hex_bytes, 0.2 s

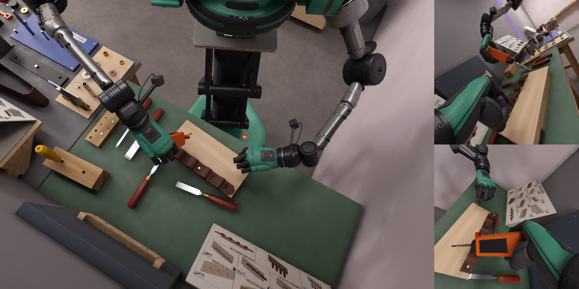R -119 712 232, 2 100 0, 72 -2 -70, 2, tips 7 39 120, 22 59 123, 5 52 121, -12 53 120, -28 58 109. L 100 804 226, -50 87 0, 87 50 1, 0, tips 21 -44 81, 18 -48 125, 6 -44 74, -10 -40 66, -22 -39 60. Base. Camera 1732, 3 94 33, 100 -4 0

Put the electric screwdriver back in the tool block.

7357897C87B17A476FFFF7DE7FA80A8008008008008008008007E2800800800800800800800800800800FFF800800800800800800800800800800800800800800800800800800
